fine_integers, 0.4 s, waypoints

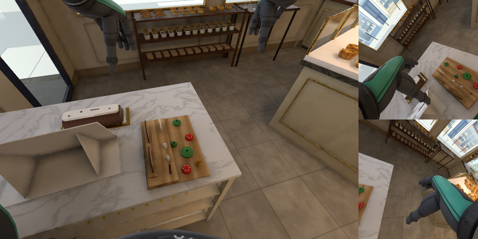R 589 -153 440, 0 0 -100, 100 0 0, 96, tips 15 -12 123, 21 106 124, 4 106 125, -13 107 122, -28 104 102. L 435 188 443, -1 0 -100, -100 0 1, 96, tips 15 12 123, 21 -106 124, 4 -106 125, -13 -107 122, -28 -104 102. Base. Camera 81 10 626, 67 8 -74, 12 -99 0
58879,-15347,44042,22196,22220,32,9600,1494,-1204,12306,2110,10564,12424,395,10632,12533,-1254,10667,12163,-2815,10435,10223,43467,18750,44340,22189,-22183,-88,9600,1510,1201,12308,2107,-10566,12423,401,-10620,12530,-1251,-10690,12154,-2811,-10438,10221,0,0,0

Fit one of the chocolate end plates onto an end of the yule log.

58831,-15330,43991,22216,22216,-8,9600,1492,-1201,12307,2112,10562,12425,393,10631,12533,-1256,10666,12164,-2816,10434,10224,43467,18750,44340,22211,-22208,0,7551,1510,1201,12308,1595,-10567,12419,551,-4797,9371,-1149,-4976,9730,-2312,-5748,9996,17,-2,-4
